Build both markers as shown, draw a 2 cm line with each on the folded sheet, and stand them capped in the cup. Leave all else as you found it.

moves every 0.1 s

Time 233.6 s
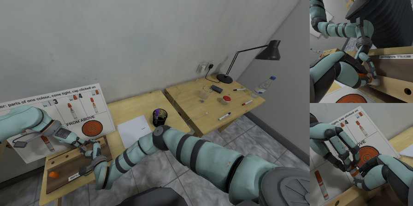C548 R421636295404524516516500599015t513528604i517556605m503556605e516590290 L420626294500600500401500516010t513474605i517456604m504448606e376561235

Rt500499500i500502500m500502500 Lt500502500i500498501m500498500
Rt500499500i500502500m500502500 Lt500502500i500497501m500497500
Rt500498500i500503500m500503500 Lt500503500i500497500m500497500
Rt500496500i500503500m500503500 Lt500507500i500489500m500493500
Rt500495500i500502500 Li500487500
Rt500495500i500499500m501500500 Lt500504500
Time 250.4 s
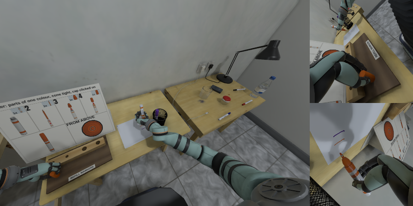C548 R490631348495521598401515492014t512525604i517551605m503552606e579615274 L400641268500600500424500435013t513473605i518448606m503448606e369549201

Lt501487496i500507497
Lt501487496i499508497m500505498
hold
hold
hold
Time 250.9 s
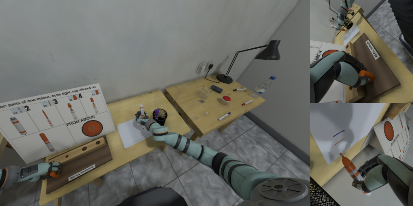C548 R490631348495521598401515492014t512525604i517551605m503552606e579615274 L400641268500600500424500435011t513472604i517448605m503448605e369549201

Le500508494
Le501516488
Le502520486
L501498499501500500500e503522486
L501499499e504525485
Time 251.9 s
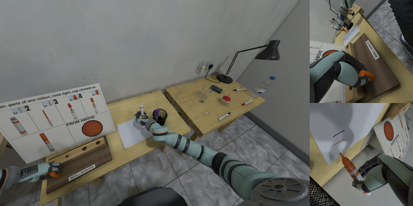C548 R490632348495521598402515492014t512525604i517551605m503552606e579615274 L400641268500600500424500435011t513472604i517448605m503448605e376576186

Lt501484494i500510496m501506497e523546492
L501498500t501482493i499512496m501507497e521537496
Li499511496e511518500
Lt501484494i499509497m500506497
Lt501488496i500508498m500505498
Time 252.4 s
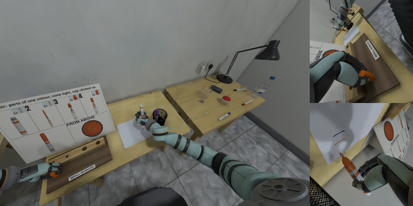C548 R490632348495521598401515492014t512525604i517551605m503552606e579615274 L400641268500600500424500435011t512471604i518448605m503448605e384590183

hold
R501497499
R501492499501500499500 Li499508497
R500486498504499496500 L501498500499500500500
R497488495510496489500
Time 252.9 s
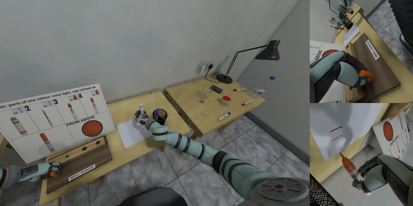C548 R489628347495517598403521491014t512525604i517551605m503552606e580614276 L400641269500600500424500435011t512472604i518448605m503448605e383590183

R496493492517493481500
R495496490522492475500
R495496490525491471500
R495496489526490470500e502486520 L501491499
R495495489526490470500 L502481500
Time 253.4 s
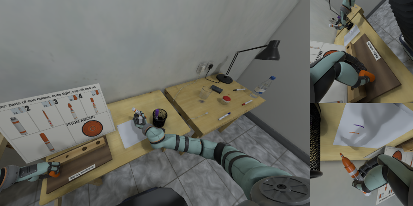C548 R486625342476479595428570498014t512525604i517551605m503552606e581609283 L400638269500600499424500435011t512472604i518448605m503448605e383589183

R495495490526491470500 L505469503
R495495490525491470500 L508459505
R496496491525491470500 L511453507500501500500t502486495i499509497m500506497
R496497491526490470500 L514451509t503484494i499510496m501507497e486476515
R495499491526490469500 L522457515500501500500t503482493i499511496e489483524
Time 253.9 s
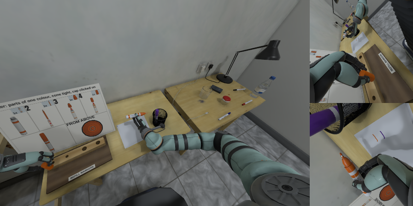C548 R481623336441461571476592531014t512525604i517551605m503552606e581601292 L406615273499600500423499436011t513471604i518448605m503448605e376576187

R495500491525491469500 L531466523
R495502491525492470500 L537479528500501499500
R495504490525491470500 L542491530500502499500m500507497
R495505490525491469500 L544497532501502499500e508519551
R494505490525492469500 L544498532e513521551
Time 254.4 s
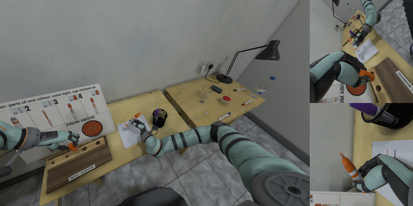C548 R477626330414475544514571568014t512525604i517551605m503552606e577595300 L425609287499600499422499438011t513471604i518448605m503448605e374577211

R493504490525492469500 L544498532501501499500e517518552
R493504489525491469500 L544498532501502500500e520516552
R494504489525491470500 L544499532501502500500e524513550
R494504490524492471500 L545499532e528511548
R494506492519494477500 L545498532501501499500
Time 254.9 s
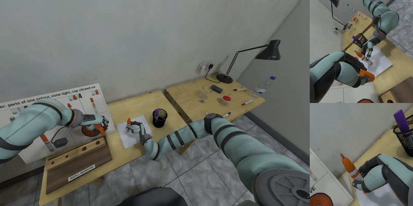C548 R473631323405517526528512595014t512525604i517551605m503552606e570589306 L451608307499600499420499440011t513471604i518448605m503448605e386584238

R495510494513495484500 L544499531501502499500
R498513496507497491500 L542499530501502500500
R500513498502499497500 L539499528
R501508499500500499500 L531499520501501500500
R501502499 L521499512
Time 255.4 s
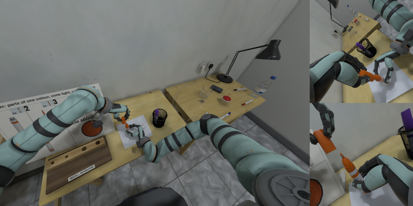C548 R472637322406525524525500597014t512525604i517551605m503552606e566590305 L469608320499600499419499442011t513471604i518448605m503448605e402584257

L510499506
Lt501488496i499508497m501506498
Lt501489496
hold
L501499499501500500500
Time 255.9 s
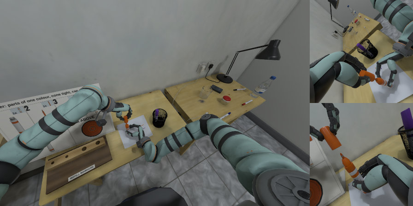C548 R472638322406526524525500597014t512525604i517551605m503552606e566590305 L471608322500600500419499442011t513472604i518448605m504449605e404584259

hold
R500499499 L500501499501500500500
R500500499 L499504498503500499500e502510494
R500501499 L499509497503500499500
R500501499 L499512497502500499500
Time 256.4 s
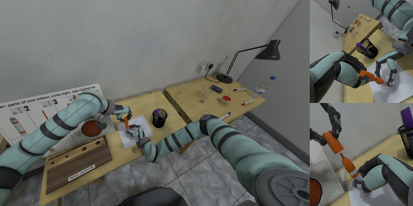C548 R472638322406526524525500597014t512525604i517551605m503552606e566590305 L471611322501600503419502442011t513472604i518448605m504449605e404588257

L500514498
R500499499 L500513499
L500511499
L500509499
L500506499
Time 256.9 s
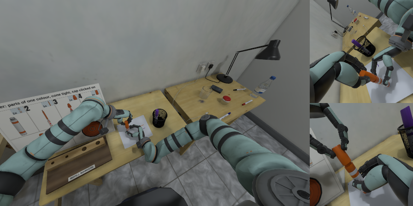C548 R472639322406526524525500597014t512525604i517551605m503552606e565591305 L471619322501600503419503442011t513472604i518448604m504449605e405592254

L500502499
hold
hold
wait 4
R499499499
hold
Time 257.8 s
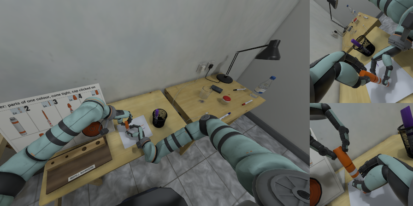C548 R472639322406526524525500597014t512525604i517551605m503552606e565591305 L471619322501600504419503442011t513472604i518448604m504449605e405592254

R500498499
hold
L500499499
L500501499
L500503499
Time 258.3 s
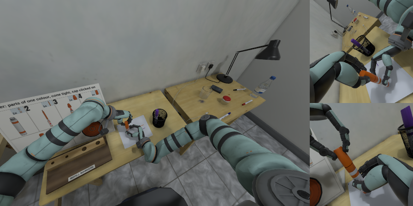C548 R472639322406526524525500597014t512525604i517551605m503552606e565591305 L471620322501600504419503442011t513472604i518448604m504449605e405592254

L500503499
L500505499t502485495
L500506499t502483494i499509497m500506497
L500507499t502481494i499510497m500507497
L500508499
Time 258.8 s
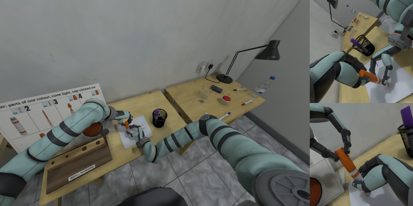C548 R471639323406526524525500597014t512525604i517552605m503552606e565591305 L471621322501600504419503442011t513472604i518449604m504449604e405593254

L499508499
R500499500t502518494 L499499500t502481493m500506498
hold
L500501499
hold
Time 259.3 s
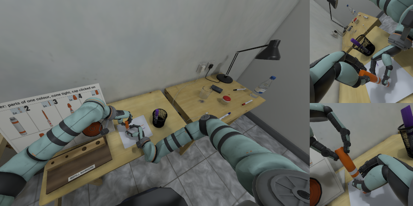C548 R472639322406526524525501597014t513525604i517552605m503552606e565591305 L471620322501600504419503442010t513471604i518448605m503449605e405593254

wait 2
Rt501511497i500493498m500496498
Rt500502500i500499500m500499500
Rt500499500i500501500m500501500
Rt500499500i500501500m500502500
Rt500498500i500502500m500502500
Rt500498500i500502500m500503500
Rt500496500i500504500m500503500
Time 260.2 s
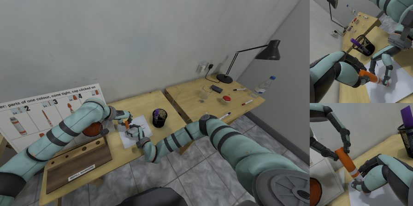C548 R472639322406526524525500597020t512522604i517555606m503556606e565591305 L471620322501600504419503442010t513471604i518448605m503449605e405593254

Rt500498500m500504500
hold
Rm501501500
R503499499t500497500i500503500m501503499 L500498499
R509499497 L500490499
R517497493 L501480499t501484494
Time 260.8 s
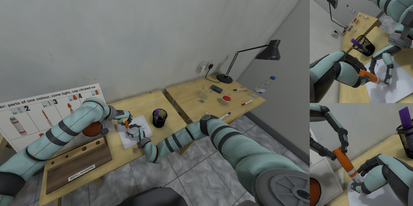C548 R473639322406526524525500597028t512519604i517560606m504560605e567591305 L471619322501600504419503442011t513471604i518448605m503448605e405592254

R527492486m500501500 L504470500500499500500t501488496i499508497m501505498
R531488479i500501500 L508464501500498501500
R528485475 L514456504500496500500
R522484476 L521455507499494500500
R515488481 L531463510499491500500
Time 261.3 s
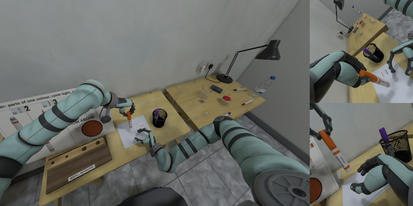C548 R488633311407526524525501597031t512518604i517561606m504561605e581589303 L477599324500600503422502437011t513472604i517448605m503448605e406579264

R509493488 L539474514499489500500e533482527
L545486516499488500500t501486495i500509497
L549495517500488500500t501484494i500510496m501506497
R500498499 L550498517500488500500t501482493i499512496m501507497
L548498516500487500500i499511496
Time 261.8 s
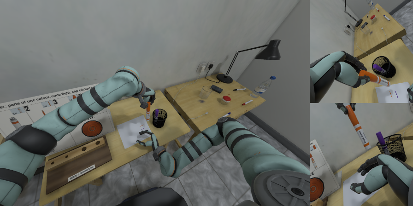C548 R490632308406526524525500597031t512518604i517561606m504561605e583589301 L499592333499600500436500423011t513472604i518448605m504448605e429570277

L546498515501488499500m500507497
L539499513501490499500
L527499509501493500500
L516499505501495500500
L507499501
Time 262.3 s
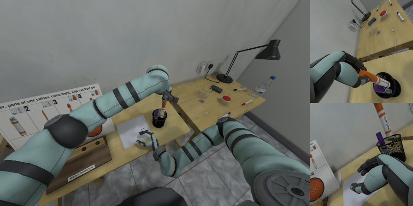C548 R490631308406526524525500597031t512518604i517561606m504561605e582589301 L519592340499600499452499412011t513471604i518448605m503448605e448564281

Lt501487496i499508498m501506498
Lt501488496
hold
hold
hold
hold
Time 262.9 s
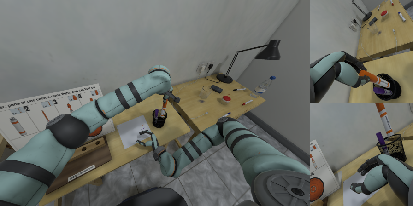C548 R490631308406526524525500597031t512518604i517561606m504561605e583589301 L521592340499600500453500412011t513472604i518448605m504448605e449564281

L498498498
hold
hold
hold
L500505498503500499500
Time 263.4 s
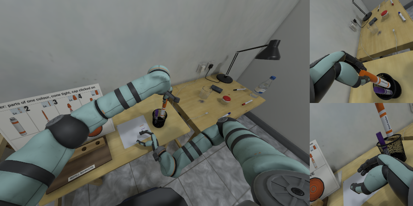C548 R490631308406526524525500597031t512518604i517561606m504561605e583589301 L520592340500600501453500412011t513472604i518448605m504448605e448565281

L500513497505500498500
L499522498
L499528498502500499500
L500532498
L500533499
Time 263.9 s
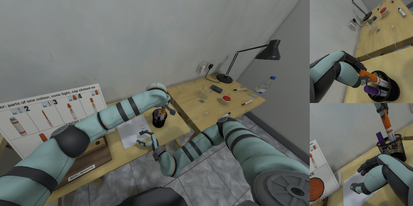C548 R490631308406526524525500597031t512518604i517561606m504561605e583589301 L521608340502600505453505412011t513472604i518448605m504448605e447574278

L499529499
L499523498
L499515498
L499510499
L499506499
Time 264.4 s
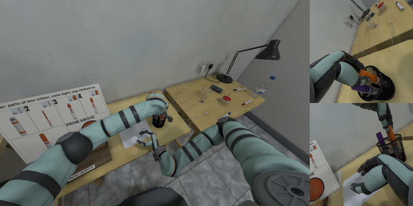C548 R490631308406526524525500597031t512518604i517561606m504561605e583589301 L521619340502600505453505412011t513472604i518448605m504448605e447579275

L500504498t501491497i500506498m500504498
L500502498t500497499i500502499m500502499
Lt500501500i500499500m500499500
Lt500501500i500498500m500498500
Lt500502500i500498500m500498500
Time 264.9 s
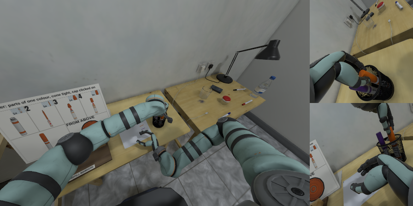C548 R490632309406526524525500597031t512518604i517561606m504561605e583589302 L521620340502600505453506412014t513473604i518447605m503447605e448580275

Lt500502500i500497500m500497500
Lt500506500i499494500m500494500
Lt500506500m500494500
Li500497500m500496500
Lm500499500
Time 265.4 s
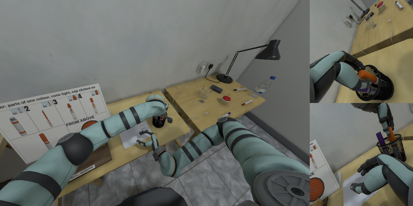C548 R490631308406526524525500597031t512518604i517561606m504561605e583589302 L521620340502600505453505412027t513480604i518441605m503441605e448580275

hold
hold
L499490499
L499480499
L497473496
L492469492
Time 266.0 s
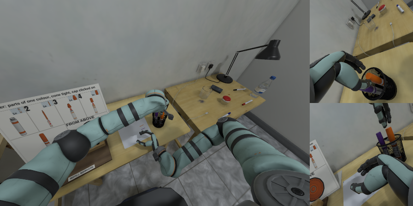C548 R490631308406526524525500597031t512518604i517561606m504561605e582589301 L520611339502600505453506412027t513480604i518441605m503441605e446578276

L480474482
L468482472
L461487467e456506492
L460489465
L460490464
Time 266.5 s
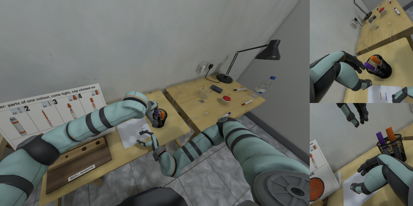C548 R490631308406526524525500597031t512518604i517561606m504561605e583589301 L502602324502600507453507412027t513480604i518441605m503441605e426580273

L460490465
L462491466
L466492469
L474494477
L483495485
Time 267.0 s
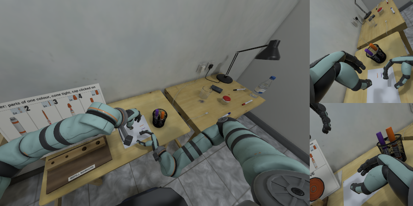C548 R490631309406526524525500597031t512518604i517561606m504561605e583589302 L484599309502600506453507412027t513480604i518441605m503441605e406580264

L492497492
L498499497
hold
hold
hold
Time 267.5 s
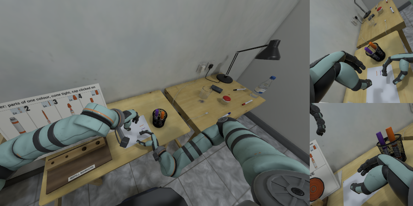C548 R490631308406526524525500597031t512518604i517561606m504561605e583589302 L483598307502600505453505412027t513480604i518441605m503441605e404579262

hold
hold
hold
hold
hold
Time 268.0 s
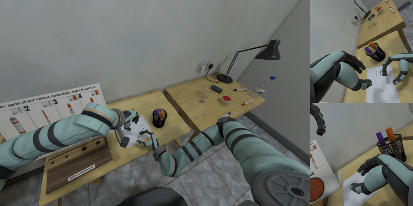C548 R490631308406526524525500597031t512518604i517561606m504561605e583589302 L483599307502600505453505412027t513480604i518441605m503441605e404579263

done
